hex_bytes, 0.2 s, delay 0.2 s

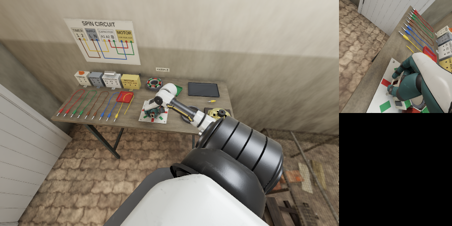R -107 635 468, 2 100 -1, -99 2 12, 8, tips 15 30 124, 16 62 126, 6 44 74, -10 40 66, -21 39 60. Base. Head -49 52. Camera 685, 0 79 61, 100 0 0

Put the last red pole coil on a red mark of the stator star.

7C3802807800800800FFF8028158017F78098008037FD7EA8017FC7F07FF8007FD800800800800800
